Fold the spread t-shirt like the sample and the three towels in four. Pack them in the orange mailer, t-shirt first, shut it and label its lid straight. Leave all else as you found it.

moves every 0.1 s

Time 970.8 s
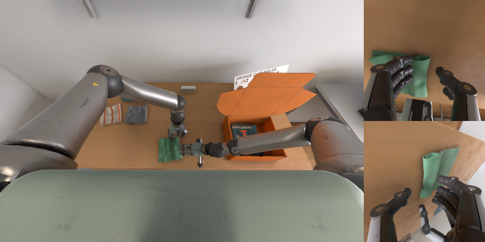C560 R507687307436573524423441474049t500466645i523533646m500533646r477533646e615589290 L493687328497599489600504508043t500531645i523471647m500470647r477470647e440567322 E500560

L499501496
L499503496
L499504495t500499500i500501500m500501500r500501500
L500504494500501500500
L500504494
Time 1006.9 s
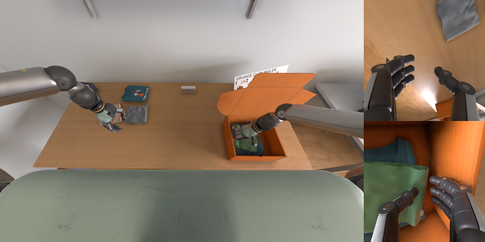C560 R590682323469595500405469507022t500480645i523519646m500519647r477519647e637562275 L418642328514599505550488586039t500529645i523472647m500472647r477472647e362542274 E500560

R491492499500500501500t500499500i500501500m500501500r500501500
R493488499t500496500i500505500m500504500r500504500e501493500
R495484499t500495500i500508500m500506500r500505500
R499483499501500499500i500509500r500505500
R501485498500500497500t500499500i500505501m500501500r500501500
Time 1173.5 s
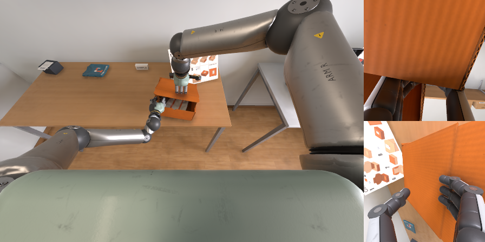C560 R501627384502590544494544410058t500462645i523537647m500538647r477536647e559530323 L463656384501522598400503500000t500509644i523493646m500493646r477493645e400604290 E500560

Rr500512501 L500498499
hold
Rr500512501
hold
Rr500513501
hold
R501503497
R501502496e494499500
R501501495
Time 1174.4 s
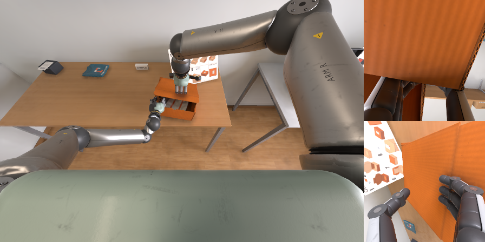C560 R501627385502590544494544411057t500462645i523537647m500537647r477536647e559530322 L463657384501522598400503500000t500509644i523493646m500493646r477493645e400604289 E500560

R501500494
R501499493
R501497493
R501495492500500499500 Li500505498r500506498
R501493492i500499500m500499500r500504499
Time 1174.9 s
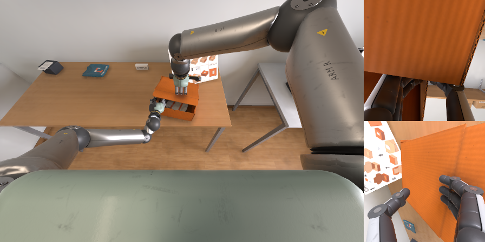C560 R501626382502590544494544411057t500462645i523537647m500537647r477541648e559528322 L463656384501521598400503500000t500509644i523493646m500493646r477492645e401604289 E500560

R501492493t500502500r500501499
R501491494t500506500i500497500m500497500r500497499
R501491494499500500500t500500501i500499500m500499500r500496500 Li500501499r500509496
R501490495t500499500r500498500
R501489496499500500500t500498500r500498500
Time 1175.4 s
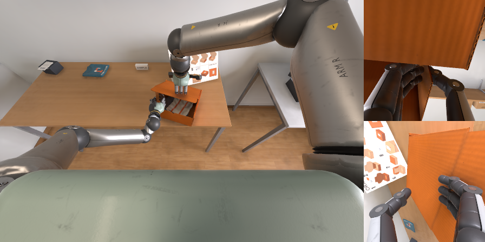C560 R501622379502590543494544410053t500464645i523535647m500535647r477537647e560525321 L463656384501522598400503500000t500509644i523494644m500493646r477491646e400604289 E500560

R501488497
R501488498
R501489499r500499500
R501489500499500500500
R501488501
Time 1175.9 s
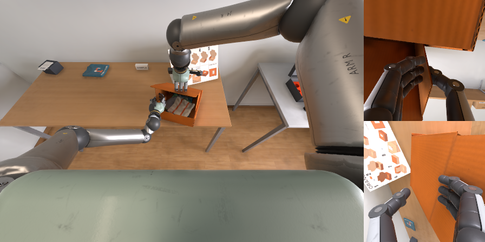C560 R501615379502591542494542410055t500463645i523535647m500535647r477534647e561522320 L463656384501522598400503500000t500509644i523494644m500493646r477492646e400604290 E500560

R501488503
R501489504499500500500
R501490504t500501500i500499500m500499500
R502491505
R502492505 Lt500486493i500502501
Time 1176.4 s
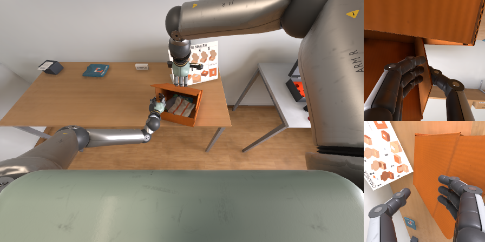C560 R501610382502591541494541409054t500463645i523535647m500535647r477534647e560520320 L463656384501522598400503500000t500509644i523493644m500493646r477492646e400604290 E500560

R502492506
R502493506500500500500
R501494506
hold
R502498500500500500500
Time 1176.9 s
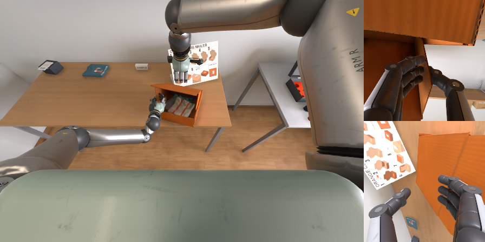C560 R501607385502591541494541409054t500463645i523535647m500535647r477534647e559519319 L463656384501522598400503500000t500509644i523493646m500493646r477492646e400604289 E500560

hold
hold
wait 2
R501500498
R502500498
hold
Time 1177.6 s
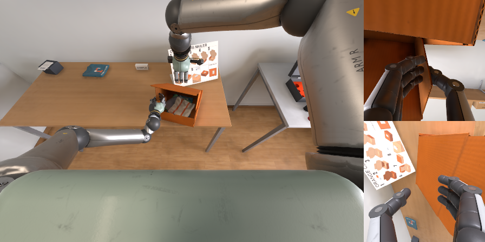C560 R501607385503591541494541409054t500463645i523535647m500535647r477534647e559519320 L463656384501522598400503500000t500509644i523493646m500493646r477492646e400604290 E500560

hold
Lt500486492r500507497
hold
R498499498 L501499499501501500500t500480488i500507497m500508497r500510495
R493497497500502500500 Lt500477486i500508496m500510496r500512494
R488496495499504500500 L501499498501502500500i500509496
R482495494499505500500 L500499498501503500500r500512495
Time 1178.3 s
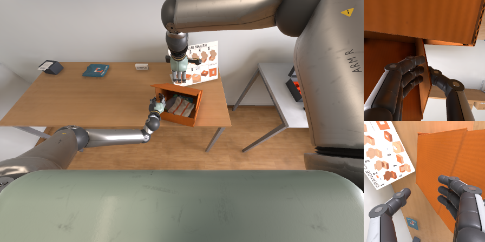C560 R498607385504592540492540409054t500463645i523535647m500535647r477534647e555519319 L463656384503521598400503502000t500508644i523493645m500493646r477492645e399604289 E500560

R479495493499505500500i500501500m500501500r500501500 L500499499501503500500m500510496
R477495493499506500500e469500496 L500499499501504500500
R477497493499507500500t500499500e467498493 L501499499501504500500
R477497493500507500500 L501499499501504500500
R477498494499507500500r500501500 L501499499501504499500
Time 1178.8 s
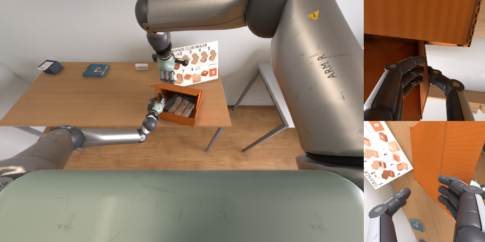C560 R486605382508592538481539410055t500463645i523535647m500535647r477535647e540519317 L463656384510520597401503510000t500508644i523493645m500493646r477492646e396602289 E500560

R478499494499506501500 L501500499501504500500
R480502494499504501500t500499500i500501500m500501500r500502500 L500500499501505500500
R482506495 L500500499501506500500
R486508495499500500500t500498500i500502500m500502500 L501499499502506500500
R490507496 L501499499501504500500
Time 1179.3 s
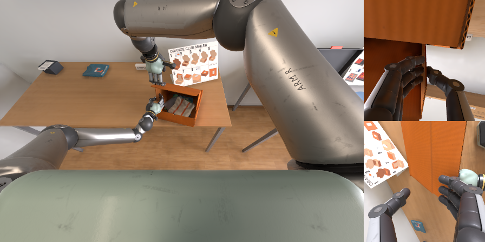C560 R474607379510593535475536410056t500462645i523536647m500536647r477536647e527524314 L463657384520519596402504519000t500508643i523493645m500493646r477493646e393599288 E500560

R495504497t500499500m500501500 L501499499501502500500
R499501498 L502498499501501500500
hold
hold
L501499499
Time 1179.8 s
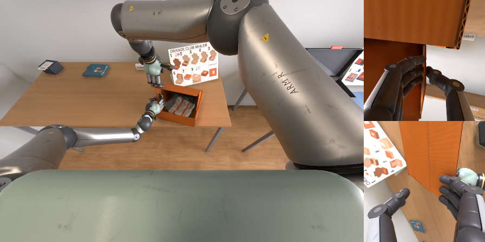C560 R472608379510593535475536410058t500462645i523537647m500537647r477537647e525525314 L463657384522518596402504522000t500508643i523493645m500493646r477493646e392599288 E500560

hold
hold
R501503495
R500507493
R500507493
R500506494
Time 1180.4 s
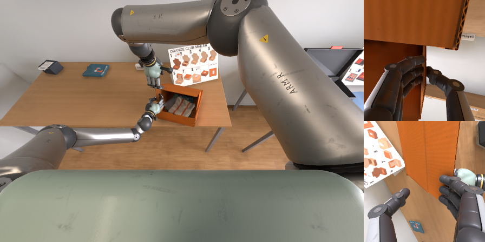C560 R472611378510593535475536410058t500462645i523537647m500537647r477537647e525526314 L463657384522519596402503522000t500508643i523493645m500493646r477492646e392599288 E500560

R500507494
R500508494
R501508495r500501500
R501508496
R501508496m500501500
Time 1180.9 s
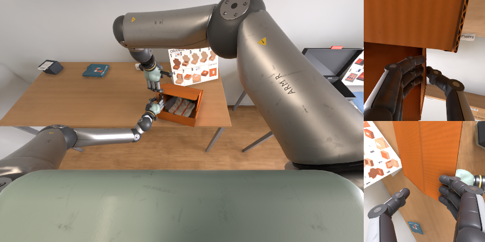C560 R472614376510593534475536410057t500462645i523537646m500536647r477536646e525528315 L463657384522518596402503522000t500508643i523493646m500493646r477492646e393599288 E500560

R501509496
R501508497m500502500r500503500
R502508498r500503501
Rm500503500
R502503498r500503501
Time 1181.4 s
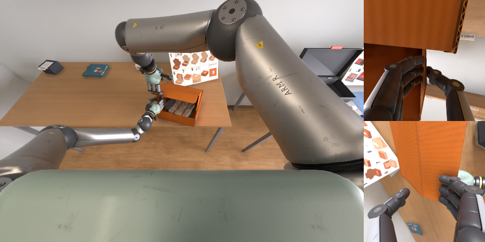C560 R471618375509593534475536410057t500462645i523536646m500536646r477536646e525529315 L463657384522518596402503522000t500508643i523493646m500493646r477492646e393599288 E500560

Ri500502500r500504501
Rm500503501
hold
R501504498i500502501r500504501
R501506498i500501501r500504501
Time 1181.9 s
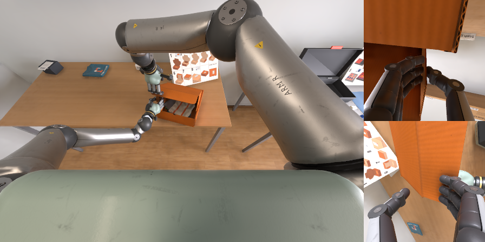C560 R471618375509593534475536410058t500462645i523537647m500537647r477537647e525529315 L463657384522518596402503522000t500508643i523493646m500493646r477492646e393599288 E500560

R502508498
R502508499 Lt500479488i500510496m500511496
R502509499
R502509499i500499500m500502500
R503509500
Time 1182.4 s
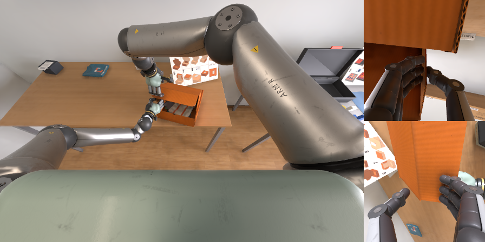C560 R471622375509594534475535410058t500462645i523538647m500537647r477537647e525532315 L463657384522518596402503522000t500508643i523493646m500493646r477492646e393599288 E500560

R503509501
R503508501
R502506501i500500499
R502505500
R502505500
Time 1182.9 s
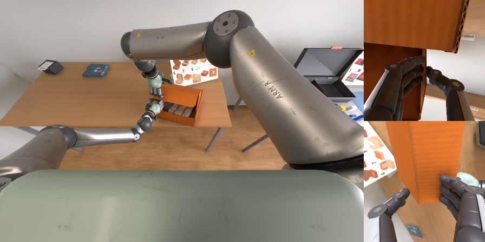C560 R472625376509594534475535410059t500462645i523537646m500538647r477537647e525534316 L463657384522518596402503522000t500508643i523493646m500493646r477492646e393599288 E500560

hold
Rm500501500
Rm500499500
hold
Ri500500501
R502503499m500498500
R503505500r500504500
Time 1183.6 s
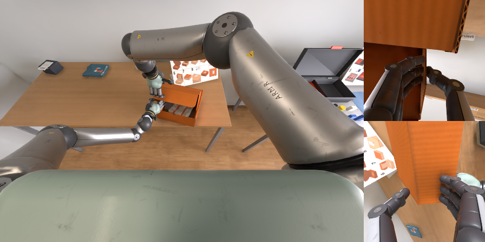C560 R472626377509593534475535410059t500462645i523537647m500538647r477537647e525534316 L463657384522518596402503522000t500508643i523493646m500493646r477492646e393599288 E500560

R503506501
R503506503t500499500
R503506504502500500500i500501500r500503500
R503506504r500499500
R504505504r500498500
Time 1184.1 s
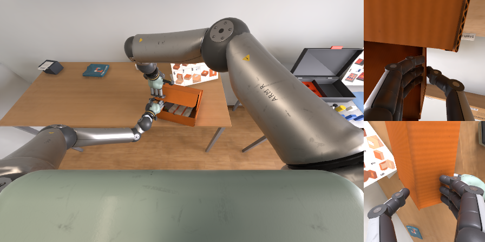C560 R472628379509593535475536410059t500461645i523537647m500538647r477541647e524537316 L463657384522518596402503522000t500508643i523493646m500493646r477492646e393599288 E500560

R504504504502500499500t500499500i500501500m500499500
R504504504m500499500
R503504503i500501500
R503503503502500500500i500501500
R503502503i500501500m500499500
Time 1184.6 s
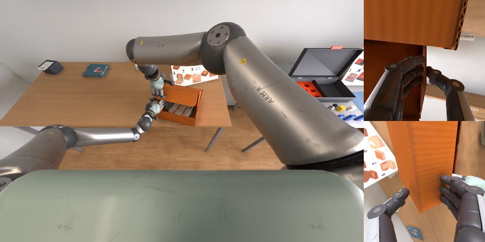C560 R473631381510593536476538411060t500461645i523538646m500538646r477539647e523538316 L463657384522518596402504522000t500508643i523493646m500493646r477492646e393599288 E500560

hold
Rm500499500
Rr500499500
Ri500499500 Li500511495m500511495
hold
R503500502
R503501503t500499500i500500501m500500501
R503502504502501500500
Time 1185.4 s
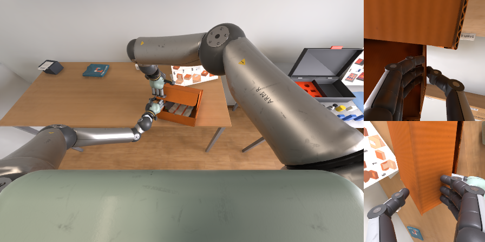C560 R473631382510592537476538411060t500461645i523539646m500538646r477539647e523539316 L463657384522518596402504522000t500508643i523493646m500493646r477492646e393599288 E500560

R503502505503501499500
R504502506i500499500m500499500
R504501506503500500500m500499500
R504501505503500500500t500499500i500499499
R504500504503500499500
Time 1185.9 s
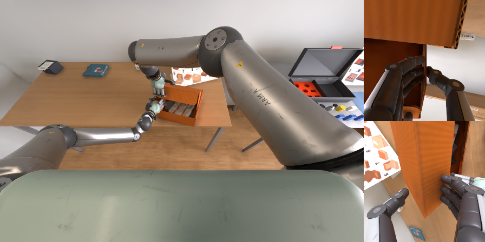C560 R474632384511591539476541412062t500460645i523540647m500540647r477540647e522540316 L463657384522518596402504522000t500508643i523493646m500493646r477492646e393599288 E500560

R503500504
R502500503503500500500e498507500
Re500507501 Le501498503
hold
R503499501m500498499
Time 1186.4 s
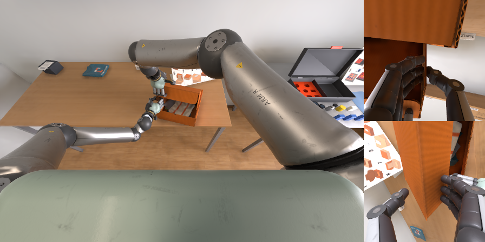C560 R474632385511590542476543413063t500459645i523540646m500540647r477540647e523541316 L463657384522518596402504522000t500508643i523493645m500493646r477492646e392598289 E500560

hold
hold
R502499499m500499500
R501498497
R501497495i500499500
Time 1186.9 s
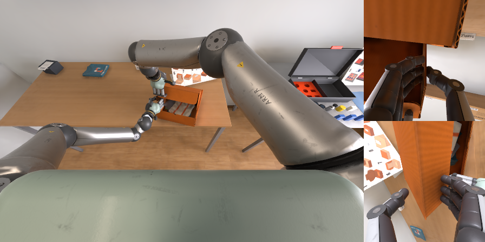C560 R474632384511590542476543413063t500459645i523539646m500540646r477540647e523541316 L463657384522518596402504522000t500508643i523493645m500493646r477492646e393598289 E500560

R501496494i500499501
R500495493
R500494492
R501494492
R501494493m500500501
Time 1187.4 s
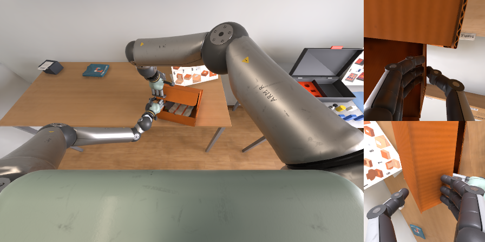C560 R473629381511590542476544413062t500459645i523540647m500539646r477539647e525539316 L463657384522518596402504522000t500508643i523493645m500493646r477492646e393598289 E500560

R502494495
R502495496m500501500r500499499
R502497497
hold
Rr500501500
hold
Ri500498499r500501501
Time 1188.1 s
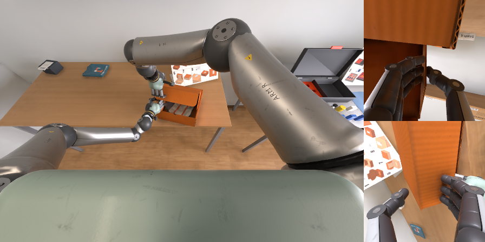C560 R473628380511590542476544413063t500459645i523540647m500540646r477538646e525537316 L463657384522518596402503522000t500508643i523493645m500493646r477492646e393598289 E500560

R502500500m500499500
R503502501499499500500t500501500r500499500
R503504502r500498500
R503505502499498500500t500502500i500498500m500498500
R503506502498498500500t500502500i500499500m500499500r500499500
